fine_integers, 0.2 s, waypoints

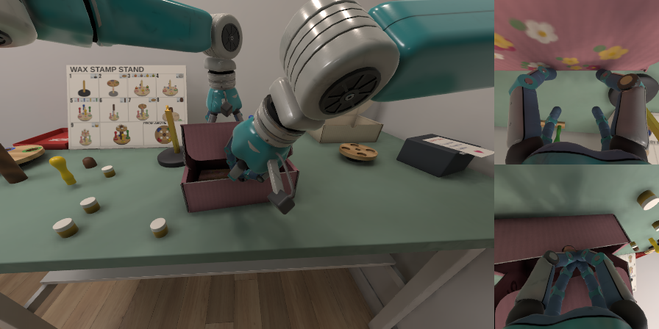R 428 -3 938, 50 36 -79, 37 73 57, 2, tips 0 -7 122, 8 0 124, 0 8 123, -7 0 123. L 596 29 944, 16 1 -99, -78 61 -12, 77, tips 0 45 123, 46 0 123, 0 -46 123, -46 0 123. Base. Head -3 30. Camera 166 -5 1102, 86 -5 -50, -5 -100 0
42788,-349,93841,7290,25349,7168,153,0,-740,12172,767,0,12362,0,753,12250,-720,0,12285,59650,2884,94394,-13244,26889,-952,7749,0,4507,12286,4621,0,12311,0,-4582,12297,-4587,0,12318,0,0,0,-535,5240

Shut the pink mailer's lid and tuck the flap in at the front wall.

42886,-310,93805,7265,25363,7159,23,0,-461,12034,437,0,12188,0,382,12050,-384,0,12186,59755,2870,95283,-13331,26839,-1134,8731,0,5465,12402,4914,0,12311,0,-4590,12325,-4678,0,12341,1,-3,4,-531,5235
